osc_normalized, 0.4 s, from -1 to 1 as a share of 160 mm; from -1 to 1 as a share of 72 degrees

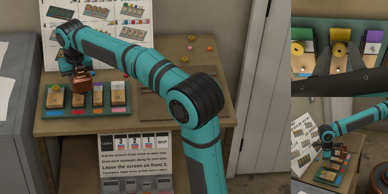R 694 242 52, 0 0 -100, -4 -100 0, 34. Camera -591 485 1211, 68 -26 -69, -37 -93 -1

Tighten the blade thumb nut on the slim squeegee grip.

[0.000, 0.000, -0.003, 0.000, 0.001, 0.003, 1.00]
